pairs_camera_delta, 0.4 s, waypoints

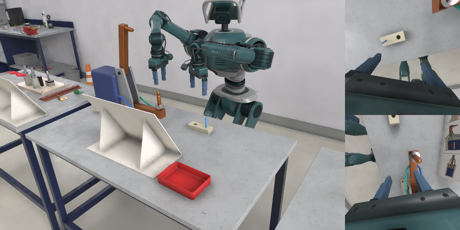R -64 -179 1473, 7 90 43, -52 40 -76, 60. L 128 -129 1422, 6 89 45, -41 -39 83, 110. Base. Camera 710, -6 -90 -44

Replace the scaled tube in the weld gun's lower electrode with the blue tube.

R: position x=+0 y=-1 z=+1 rotation rx=-0.1 ry=+0.0 rz=+0.0 | L: position x=+0 y=-1 z=+1 rotation rx=-0.1 ry=+0.0 rz=-0.1 | base forward=+6 left=+15 turn_left=+0.7
